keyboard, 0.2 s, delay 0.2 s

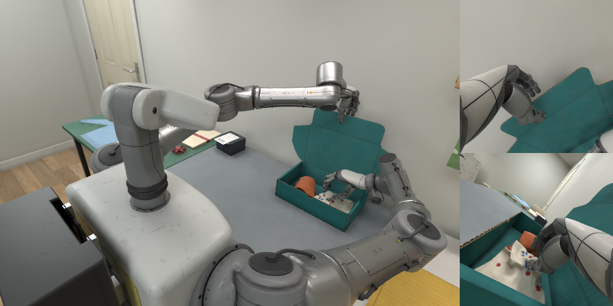R 404 659 814, -32 90 30, -65 -44 62, 27, tips 15 30 134, 25 73 135, 7 72 135, -11 73 131. L 435 376 910, 20 96 18, -71 27 -65, 42, tips 14 -21 134, 25 -80 135, 7 -80 135, -11 -81 131. Base. Camera 724, 0 51 86, 100 -1 0

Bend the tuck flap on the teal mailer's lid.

R> a2 f5 w2 x13 thumb 0 2 0 index 0 -4 0 middle 0 -3 0 ring 0 -3 0 L> d1 f7 w2 x11 thumb 1 -2 0 index 0 3 0 middle 0 3 0 ring 0 3 0
